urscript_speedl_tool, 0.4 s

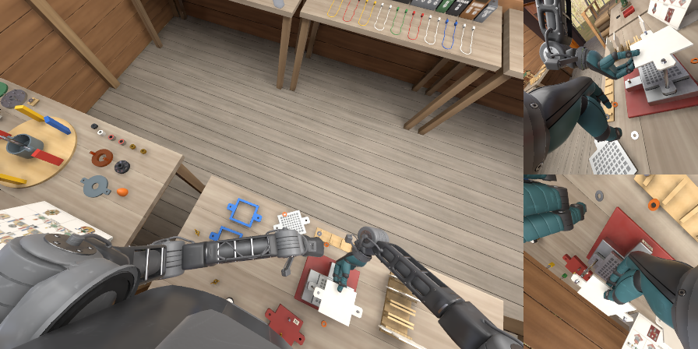R 282 782 -159, -39 0 -92, -12 99 5, 0, tips 15 39 125, 21 54 125, 5 52 125, -13 51 121. L 179 787 -30, 0 100 0, -100 0 7, 29, tips 15 -16 124, 15 -77 125, 6 -44 74, -10 -41 66. Base. Camera 922, 0 94 33, 100 0 0

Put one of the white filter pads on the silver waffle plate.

speedl(in_tool([-0.002, 0.009, 0.001, -0.08, 0.01, 0.03]), a=5) # right
rq_move(231) # right
set_thumb([0.002, -0.042, 0.011]) # right
set_index([0.002, 0.034, 0.007]) # right
set_middle([0.000, 0.032, 0.008]) # right
set_ring([0.000, 0.017, 0.000]) # right
speedl(in_tool([0.000, 0.000, 0.000, 0.00, 0.00, 0.00]), a=5) # left
rq_move(177) # left
set_thumb([0.000, 0.000, 0.000]) # left
set_index([0.000, 0.000, 0.000]) # left
set_middle([0.000, 0.000, 0.000]) # left
set_ring([0.000, 0.000, 0.000]) # left
set_base([0.000, 0.000, 0.000])
